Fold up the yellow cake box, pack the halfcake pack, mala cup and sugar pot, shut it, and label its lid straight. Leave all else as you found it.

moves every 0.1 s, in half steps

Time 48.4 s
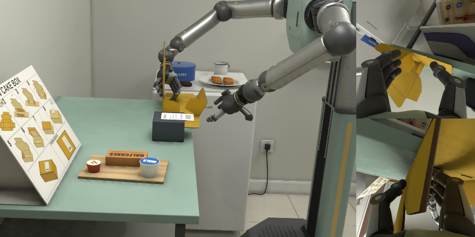C518 R492636751508560421593525528040t500471645i523525645m500528647r477528647e553548828 L539633679449555566446539425063t500541645i523460647m500460647r477460647e619547589

L510508493496500515500
hold
L497502500500500500500
hold
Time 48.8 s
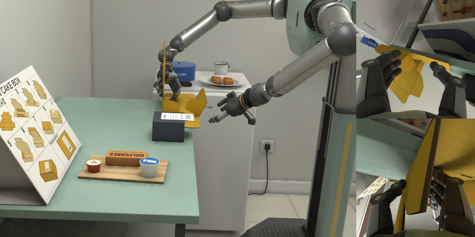C518 R492636751508560421593525528040t500471645i523525645m500528647r477528647e553548828 L541634677445553565444534425063t500541645i523460647m500460647r477460647e621547589

hold
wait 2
L494502501
hold
Ri500529505 L496502502
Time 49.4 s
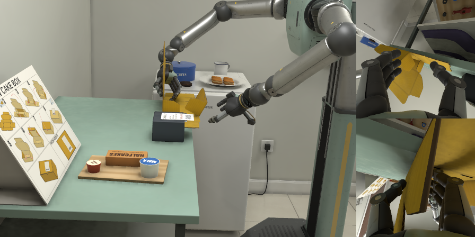C518 R492636751508560421593524528040t500471645i523525645m500528647r477528647e553548828 L541634677446553565444534425063t500541645i523460647m500460647r477460647e621547589

hold
hold
L495530504494500508500
L494556505489500514500
L494566505488500516500e453534515
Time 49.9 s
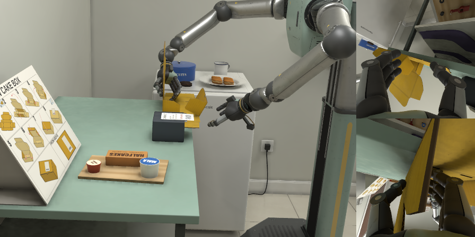C518 R492636751508561421593524528040t500470645i523525645m500528647r477528647e553548828 L540640678443553563442528424063t500541645i523460647m500460647r477460647e617550590

L489562504489500517500
L470536502
L456512501498498503500
Ri500530504 L447498500
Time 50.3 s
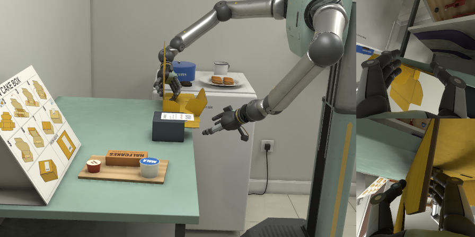C518 R492636751508561421593524528040t500470645i523525645m500528647r477528647e553548828 L535648678438551560440519422063t500541645i523460647m500460647r477460647e608556593

L450492499498500499500t500502500i500498500m500498500r500498500
L469476501494506501500
Ri500530504 L489458501492510504500
Ri500530504 L496448505489514504500t500503500i500498500m500498500r500498500
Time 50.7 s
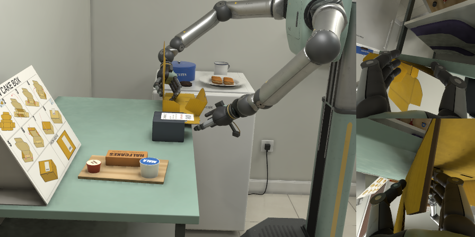C518 R492636751508560421593524528040t500470645i523525645m500528647r477528647e553548828 L528643678440552561437516424066t500543645i523459647m500459647r477459647e608553593

L494448508484516505500
L489450514480520507500t500505500i500497500m500497500r500497500
L490452520478522509500t500503500i500498500m500498500r500498500
Rt500502499 L492452524478522509500t500505500i500497500m500497500r500497500
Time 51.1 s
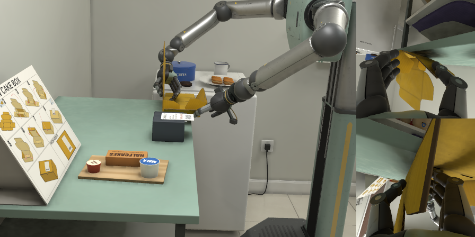C518 R492636751508560421593524528040t500470645i523525645m500528647r477528647e553548828 L528631681445557561426502432072t500546645i523457647m500456647r477457647e610548591

L494454528478520509500
L493460535477520510500t500504500i500497500m500498500r500497500e475480506
L495466542474520510500t500504500m500498500e465482509
L499472547474520510500e457482513
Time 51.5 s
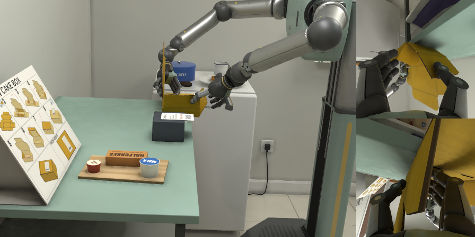C518 R492636751508560421593524528040t500470645i523526645m500528647r477528647e553548828 L527622688450564558418485445078t500550645i523454647m500454647r477454647e605543592

L499480550474520510500t500502500
L498486552475518509500
L497492553475518506500t500497500i500501500m500501500r500501500
L494502554471518505500t500495500r500502500
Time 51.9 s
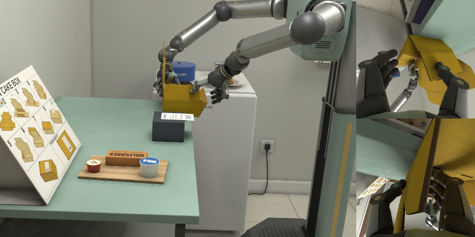C518 R492636751508560421593524528040t500470645i523525645m500528647r477528647e553548828 L528619698453571553413470462081t500552645i523454647m500454647r477454647e593541597

L490508553469520504500t500490500i500503500m500503500r500504500
L482516549467520497500t500483499i500507500m500507500r500507500
L471522541465518493500t500482499i500508500m500508500r500508500
Rt500502500 L461524531469512488500t500477497i500512499m500512499r500512499
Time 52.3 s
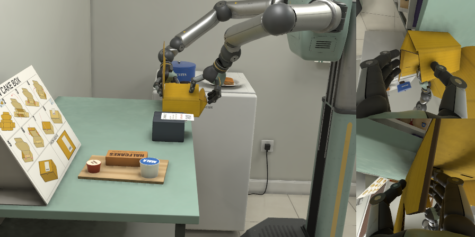C518 R492636751508560421593524528040t500471645i523526645m500528647r477528647e553548828 L524622708459582540409463483063t500540644i523459647m500459647r477460647e573536612

L454526520473508482500t500483497i500511499m500510499e426468587
L456532514470508477500t500494499i500505499m500505499r500504499e431474593
L464538510467508474500t500509502i500497500m500497500r500496501e433480607
L482542507468514483500t500517503i500493501m500493501r500492501e451488586
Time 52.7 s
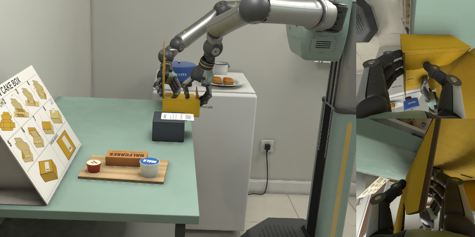C518 R492636751508560421593524528040t500471645i523525645m500528647r477528647e553548828 L517628712475594522403475497045t500527642i523464646m500464646r477465646e558530633

L497540498472526496500t500509503i500503501m500502501r500501501
L511530486479538504500t500510501i500503500m500502500r500501500
L521520479483546509500t500507501i500503500m500501500r500499500
L518512476484548511500t500509500i500498500m500495500r500495500
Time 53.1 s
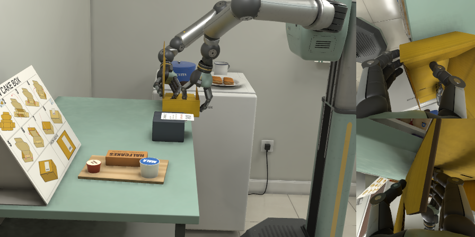C518 R492636751508560421593524528039t500471645i523525645m500528647r477528647e553548828 L519633711476596512407474527060t500542645i523461647m500464647r477463647e554528640

L510510477484550511500t500504500i500499500m500497500r500497500
L502508481484548511500t500504500i500496500m500495500r500496500
L496506482485548513500t500501500i500498500m500497500r500498500e503484500
Rt500501500 L488504483483546515500t500499500m500498500
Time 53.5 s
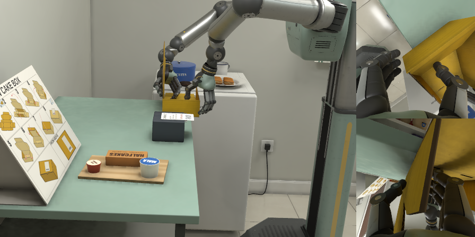C518 R492636751508560421593524528039t500471645i523525645m500528647r477528647e553548828 L520634707471595510427471562073t500549645i523459647m500459647r477459647e555526639

L483504487481546515500t500501500i500502500m500502500r500502500
L475502490479544517500t500493500i500503500m500504500r500503500
L469500494480544520500t500492500m500503500e497500508
L465500496478542519500i500503500m500503500r500503500e496508505
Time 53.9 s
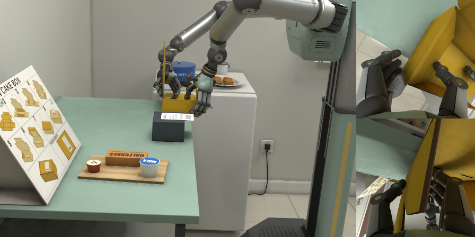C518 R492636751508560421593524528040t500470645i523525645m500528647r477528647e553548828 L515634705460591508457474586068t500547645i523461647m500461647r477461647e555524640

Ri500529505 L464502495477542517500t500493500i500503500m500503500r500503500e496518502
L463502499475540516500t500494500i500503500m500503500r500504500e494516508
L464502500475536513500t500494500i500504500m500503500e489502524
Rt500502500 L468506503475528509500t500494500m500504500r500504500
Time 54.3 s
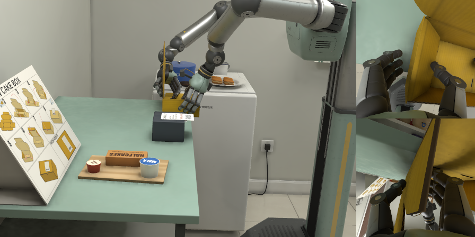C518 R492636751508560421593524528040t500470645i523525645m500528647r477528647e553548828 L508633704451587505488488599060t500542645i523464647m500464647r477464647e554525642

L475508503478518503500t500494499i500504499
L483510502477510500500t500494499i500504499m500504499r500504499
L489510501480504500500t500494499m500504499r500504499
L494510498484502498500t500495500i500503500
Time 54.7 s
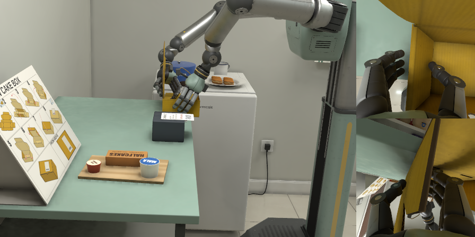C518 R492636751508560421593524528040t500470645i523525645m500528647r477528647e553548828 L504635705450586496498504600051t500537644i523468646m500468646r477469646e551525652

Ri500530504 L495510496485500496500t500495500i500503500m500503500r500503500
L496508495488498496500i500503500m500503500r500503500
Rt500502499 L496506495489498494500t500496500i500503500m500503500r500503500
L495506494495500494500t500496500i500503500m500503500r500503500
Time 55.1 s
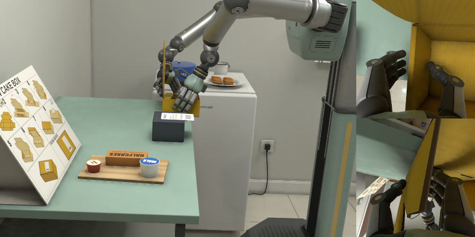C518 R492636751508560421593524528040t500471645i523525645m500528647r477528647e553548828 L504636704453587487498513599044t500534644i523472646m500472646r477472646e549525658

L490506493499500494500t500496500
L489506489499498494500t500496500i500502500m500502500r500502500
L490506490t500496500i500502500m500502500r500502500e501514488
L492504494500500497500t500496500i500502500m500502500r500502500
